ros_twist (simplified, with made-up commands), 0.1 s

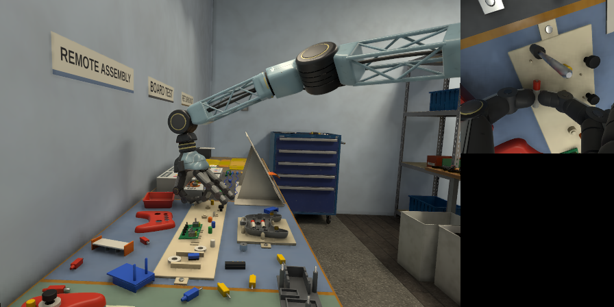R 621 -647 817, -16 11 -98, -78 59 19, 3, tips 0 -15 158, 30 119 162, 0 11 159, -30 118 163. Camera 775 347 1103, -26 -96 -11, -97 26 3

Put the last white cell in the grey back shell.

twist: {linear: {x: -0.006, y: 0.119, z: 0.004}, angular: {x: 0.00, y: 0.01, z: 0.69}}
gripper: {position: 0.000}
thumb: {thumb_x: 0.000, thumb_y: 0.009, thumb_z: -0.007}
index: {index_x: 0.000, index_y: -0.029, index_z: 0.024}
middle: {middle_x: 0.000, middle_y: 0.000, middle_z: 0.000}
ring: {ring_x: 0.000, ring_y: -0.030, ring_z: 0.015}
